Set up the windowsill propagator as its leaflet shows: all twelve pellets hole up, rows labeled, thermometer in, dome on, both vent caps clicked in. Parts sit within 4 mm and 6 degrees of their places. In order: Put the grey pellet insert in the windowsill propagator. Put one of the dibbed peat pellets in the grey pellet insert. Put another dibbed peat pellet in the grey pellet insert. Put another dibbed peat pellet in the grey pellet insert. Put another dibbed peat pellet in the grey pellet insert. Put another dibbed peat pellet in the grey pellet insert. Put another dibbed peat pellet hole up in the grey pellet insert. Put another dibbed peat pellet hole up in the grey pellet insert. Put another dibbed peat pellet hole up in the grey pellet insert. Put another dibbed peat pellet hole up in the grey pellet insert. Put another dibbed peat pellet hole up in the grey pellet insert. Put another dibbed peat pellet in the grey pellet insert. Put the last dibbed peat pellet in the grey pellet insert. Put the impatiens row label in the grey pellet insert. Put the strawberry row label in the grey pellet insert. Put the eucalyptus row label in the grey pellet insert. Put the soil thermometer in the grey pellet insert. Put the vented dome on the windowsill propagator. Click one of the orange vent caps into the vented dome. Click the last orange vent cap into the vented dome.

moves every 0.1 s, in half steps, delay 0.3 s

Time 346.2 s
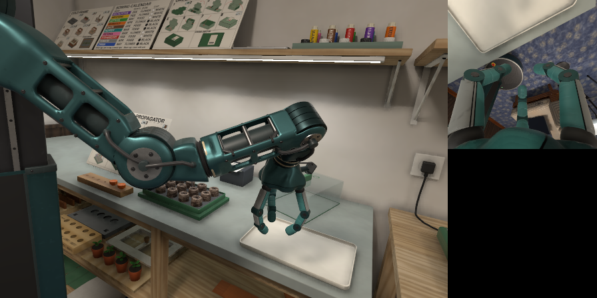C513 R534568379500600500506500400046t500469652i527516652m473516652e471528354

R503502499 B533501548
R502500501500498500500 B538502555
B543502564
B547503570
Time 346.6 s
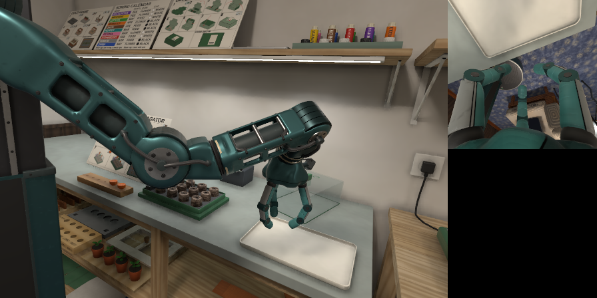C513 R538568386500600500515500401046t500469652i527516652m473516652e477528355

R500502500 B551504576
B554504580
B557504581
B558504583
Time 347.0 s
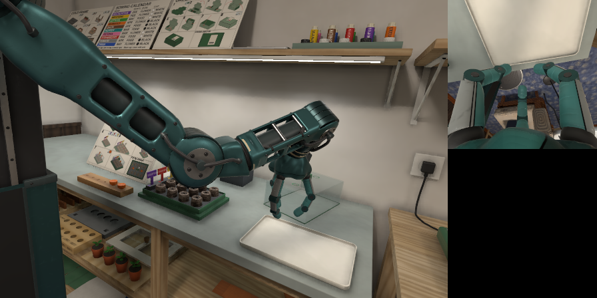C513 R543568398500600500532500405046t500469652i527516652m473516652e489527358

B558505586
R500500503 B557505585
B556505583
B555504578
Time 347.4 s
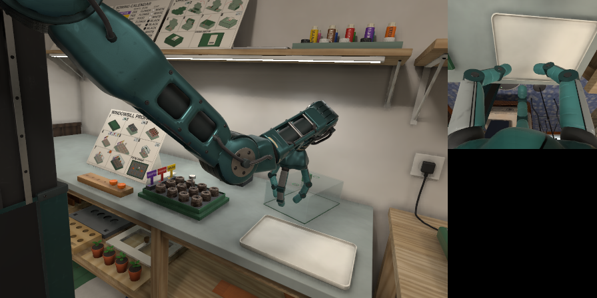C513 R548568418500600500556500417046t500469652i527516652m473516652e504528365

B552504575
B549504570
R500500500 B544503565
B539503556
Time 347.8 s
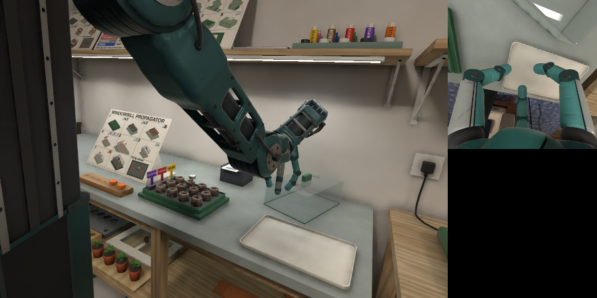C513 R547568438500600500574500432046t500469652i527516652m473516652e518528375

B533502548
B528502539
R499498498 B522501530
B515501521
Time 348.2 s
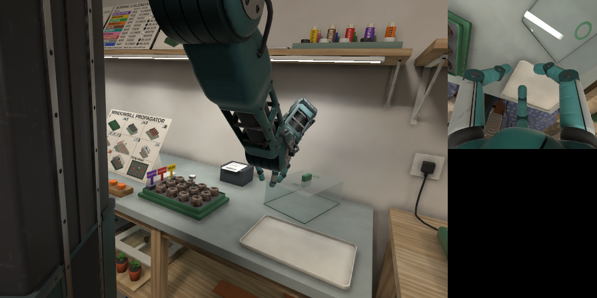C513 R543569452500600500585500447046t500469652i527516652m473516652e526528386

B508501512
R499498498
hold
hold
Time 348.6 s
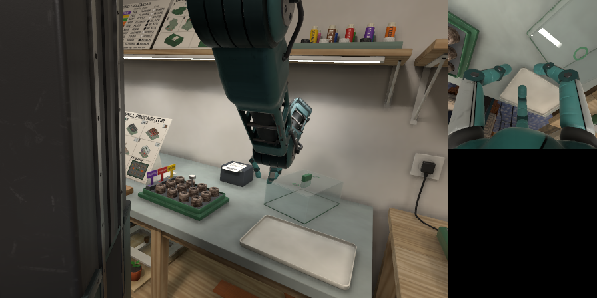C513 R542569458500600500589500454046t500469652i527516652m473516652e530527392

hold
hold
hold
hold
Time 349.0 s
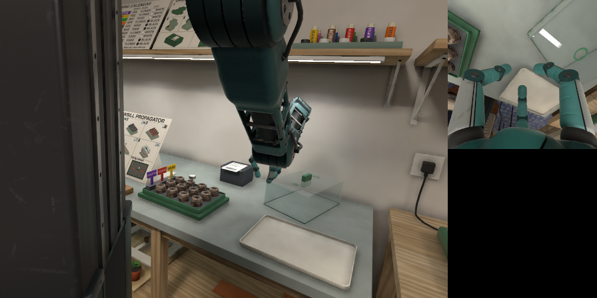C513 R542568458500600500589500454046t500469652i527516652m473516652e531527392

hold
R507498504502508500500
R519498510502518500500
R531498515504528499500
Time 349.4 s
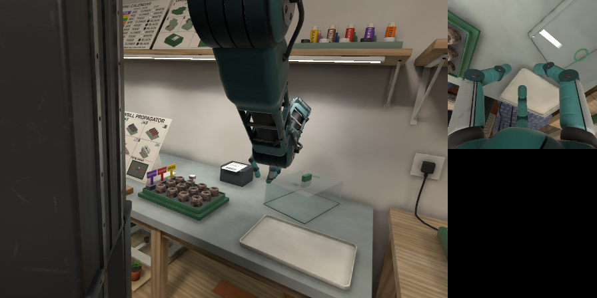C513 R542568458500600500589500455046t500469652i527516652m473516652e531527392

R536498520504534499500
R538498521504538499500
R539496523506540500500
R540496521506540499500
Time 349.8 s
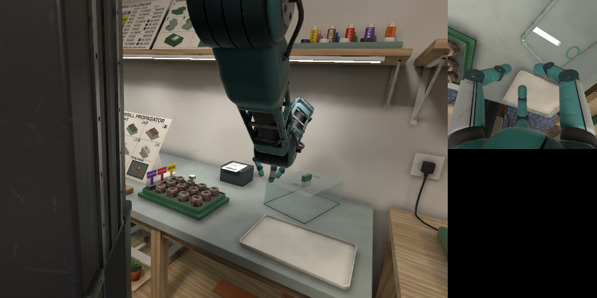C513 R545568460500600502583501445046t500469652i527516652m473516652e532527392

R540498521506540499500
R541498523506540499500
R541498523506540499500
R541496523506540499500
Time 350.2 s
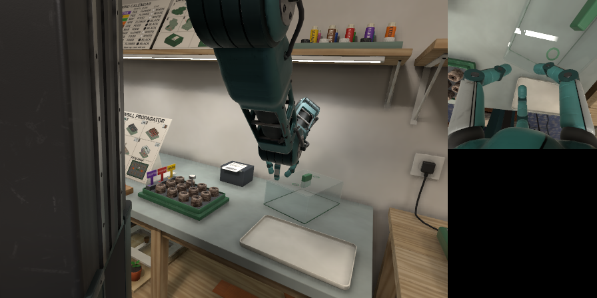C513 R554567465502600505562503422046t500469652i527516652m473516652e534526392

R539496523506540499500
R539496523506540499500
R539498523506540499500
R541498523506538499500
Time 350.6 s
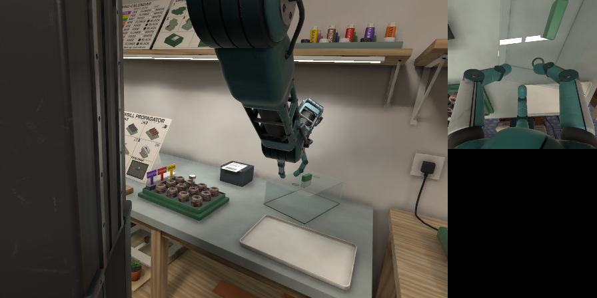C513 R562567470503600507540505409046t500469652i527516652m473516652e536524393

R540498521506538499500
R540496521505540497500
R539496523504540499500
R537496524504538499500
